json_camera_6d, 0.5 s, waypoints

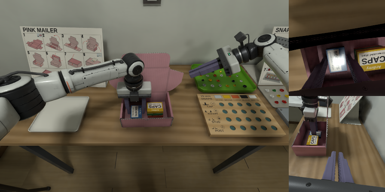R 216 -101 612, -81 30 50, 14 -74 66, 8. L -39 69 638, 0 66 75, 100 -2 2, 56. Base. Head 0 49. Camera 1349, 0 -66 -75
{"right": {"position": [0.216, -0.101, 0.612], "rotation": [-0.570, -0.603, -0.558, 0.138, -0.739, 0.659], "gripper": 0.008}, "left": {"position": [-0.039, 0.069, 0.638], "rotation": [-0.026, -0.751, 0.660, 1.000, -0.020, 0.017], "gripper": 0.056}, "base": [0.000, 0.000, 0.000], "head": [0.001, 0.851]}

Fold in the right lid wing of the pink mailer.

{"right": {"position": [0.215, -0.101, 0.613], "rotation": [-0.570, -0.603, -0.558, 0.138, -0.739, 0.659], "gripper": 0.009}, "left": {"position": [-0.039, 0.052, 0.619], "rotation": [-0.026, -0.750, 0.661, 1.000, -0.017, 0.020], "gripper": 0.059}, "base": [0.000, 0.000, 0.000], "head": [0.000, 0.851]}
